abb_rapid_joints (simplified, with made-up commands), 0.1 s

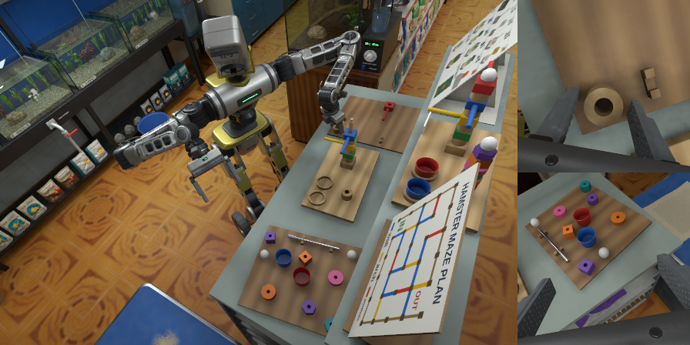R joints 98 85 -69 132 -107 77 48, 434 -320 245, 77 0 -64, 0 -100 0, 110. L joints 114 69 -123 137 -99 90 152, 302 302 31, 2 26 -96, 100 -9 0, 53. Torso joints 365. Base. Camera 1071 -462 1010, -60 27 -75, 55 82 -16
T_ROB_R: MoveAbsJ [98.2,85.1,-69.1,132.4,-106.8,76.9,48.4], v10, fine, tool0;
T_ROB_R: g_MoveTo 110.0;
T_ROB_L: MoveAbsJ [113.8,69.4,-122.8,137.4,-99.5,90.3,151.6], v10, fine, tool0;
T_ROB_L: g_MoveTo 53.2;
Set_torso [365.2];
Set_base [0.0,0.0,0.0];

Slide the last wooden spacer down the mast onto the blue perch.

T_ROB_L: MoveAbsJ [113.9,69.5,-122.8,137.4,-99.5,90.3,151.6], v10, fine, tool0;
T_ROB_L: g_MoveTo 13.2;
Set_base [-0.1,0.0,0.0];
